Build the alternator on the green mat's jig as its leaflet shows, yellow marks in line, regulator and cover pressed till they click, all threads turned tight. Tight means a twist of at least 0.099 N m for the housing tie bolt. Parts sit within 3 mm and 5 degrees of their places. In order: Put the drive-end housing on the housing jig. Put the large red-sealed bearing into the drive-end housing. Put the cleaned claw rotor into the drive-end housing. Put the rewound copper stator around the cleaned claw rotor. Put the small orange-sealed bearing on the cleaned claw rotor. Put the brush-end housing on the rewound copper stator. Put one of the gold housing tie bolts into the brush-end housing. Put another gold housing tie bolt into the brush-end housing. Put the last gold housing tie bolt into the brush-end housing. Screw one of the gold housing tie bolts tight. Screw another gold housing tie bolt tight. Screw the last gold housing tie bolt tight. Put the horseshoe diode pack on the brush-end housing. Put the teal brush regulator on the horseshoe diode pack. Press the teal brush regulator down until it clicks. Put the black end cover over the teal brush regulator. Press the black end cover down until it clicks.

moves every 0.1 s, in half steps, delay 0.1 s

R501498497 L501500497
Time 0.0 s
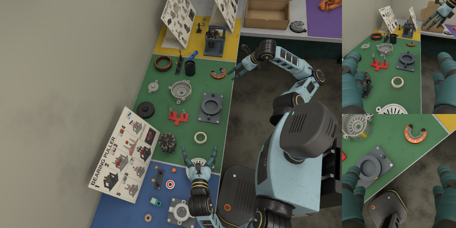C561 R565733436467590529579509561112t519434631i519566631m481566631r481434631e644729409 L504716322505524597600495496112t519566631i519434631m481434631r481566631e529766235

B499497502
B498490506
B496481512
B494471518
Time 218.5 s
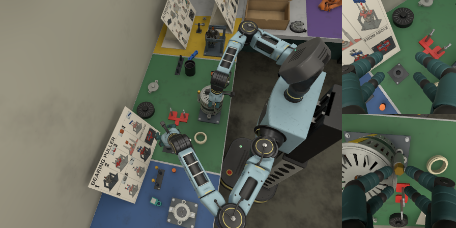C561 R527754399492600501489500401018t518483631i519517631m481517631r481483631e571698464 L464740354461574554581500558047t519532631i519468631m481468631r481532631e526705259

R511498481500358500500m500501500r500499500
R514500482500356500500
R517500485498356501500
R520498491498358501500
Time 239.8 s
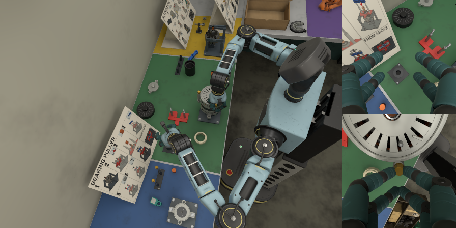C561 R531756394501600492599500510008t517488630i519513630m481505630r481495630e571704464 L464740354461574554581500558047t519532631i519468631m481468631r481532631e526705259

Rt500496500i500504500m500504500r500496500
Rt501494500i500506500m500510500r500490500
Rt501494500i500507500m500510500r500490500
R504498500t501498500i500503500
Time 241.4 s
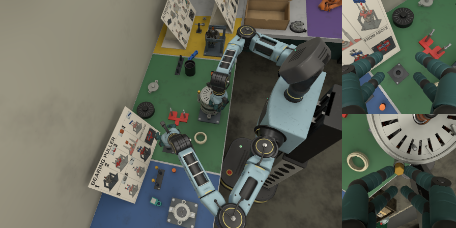C561 R533755395505600493584500555012t518486631i519515631m481509631r481491631e571705464 L464740354461574554581500558047t519532631i519468631m481468631r481532631e526705259

R503500501500502500500t500502500i500499500m500499500r500501500
Rt500510496i500486495m500488494r500512494
Rt500518491i500474487m500477485r500523485
Rt500523487i500467479m500470478r500530478
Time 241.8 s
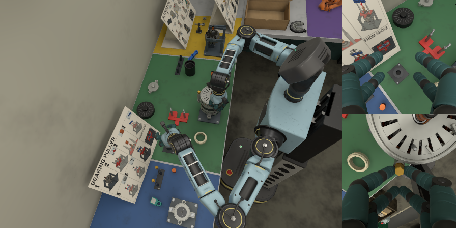C561 R533756395505600493584500554009t518488631i519513631m481505630r481495630e571705464 L464740354461574554581500558047t519532631i519468631m481468631r481532631e526705259

Ri500468480m500471479r500529479
Ri500468480
Rt500521489
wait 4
R505498502
hold
hold
R498498501500542500500
R492498497500582500500
R488498497500614500500
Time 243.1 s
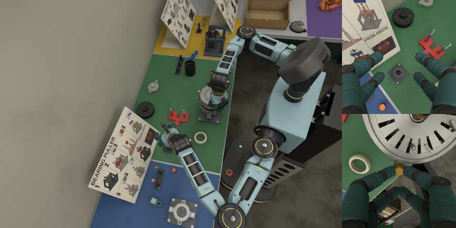C561 R533756395504600492590500543007t518489630i519512630m481505630r481495630e571705464 L464740354461574554581500558047t519532631i519468631m481468631r481532631e526705259

R487498500500618500500
R492496502500586500500
R497496504501546502500
hold
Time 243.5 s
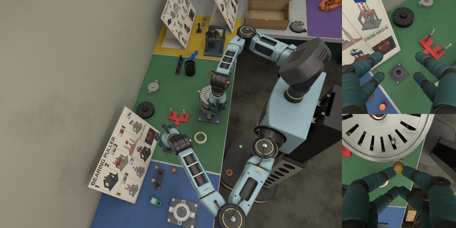C561 R530756393499600491599500485005t517489630i519511630m481505630r481495630e571704464 L464740353461574555581500558047t519532631i519468631m481468631r481532631e526705259

hold
hold
hold
hold
R498496510500538500500
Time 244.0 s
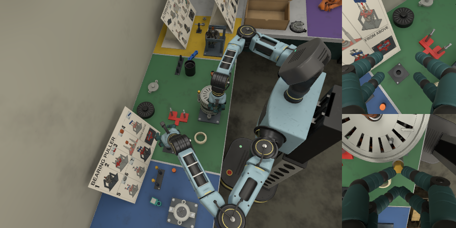C561 R530756393498600491598500482005t517489630i519510630m481505630r481495630e571704464 L464740353461574555581500558047t519532631i519468631m481468631r481532631e525705259

R494494512500568500500i499471482
R494494512500564500500
hold
hold
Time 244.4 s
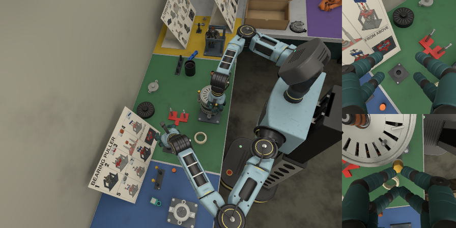C561 R529756394496600492590500456004t517490630i519510630m481505630r481495630e571704464 L464740353461574555581500558047t519532631i519468631m481468631r481532631e525705259

hold
hold
R505494511502514499500i499472482
R503494512502524499500i498472482
